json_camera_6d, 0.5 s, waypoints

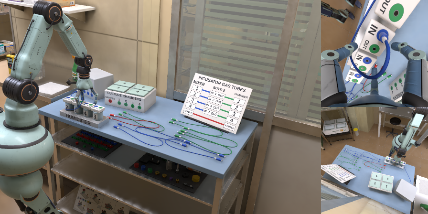R -434 -28 1911, -5 91 41, 52 -33 79, 88, tips 0 -52 147, 45 26 147, -45 26 146. Base. Camera 897, 5 -91 -42
{"arm": {"position": [-0.434, -0.028, 1.911], "rotation": [-0.851, -0.257, 0.457, 0.522, -0.329, 0.787], "gripper": 0.088, "thumb": [0.000, -0.052, 0.147], "index": [0.045, 0.026, 0.147], "middle": [-0.045, 0.026, 0.146]}, "base": [0.000, 0.000, 0.000]}

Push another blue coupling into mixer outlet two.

{"arm": {"position": [-0.432, -0.053, 1.900], "rotation": [-0.853, -0.255, 0.456, 0.520, -0.332, 0.787], "gripper": 0.085, "thumb": [0.000, -0.050, 0.147], "index": [0.043, 0.025, 0.146], "middle": [-0.044, 0.025, 0.146]}, "base": [0.000, 0.000, 0.000]}
